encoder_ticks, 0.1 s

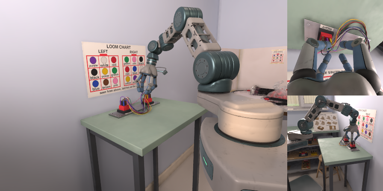R joints 71 -11 34 83 -37 59 -62, 441 -460 948, 25 18 -95, 78 55 31, 43, tips 0 -30 157, 31 0 158, 0 31 157, -32 0 158. Torso joints 578. Base. Camera 239 434 1120, 22 -95 -22, -98 -22 -4
2851,1920,2431,2997,1630,2721,1341,43,0,-30,157,31,0,158,0,31,157,-32,0,158,578,0,0,2048

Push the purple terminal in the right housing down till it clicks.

2856,1913,2440,3015,1654,2699,1314,44,0,-32,158,31,0,158,0,32,157,-32,0,158,578,0,0,2048
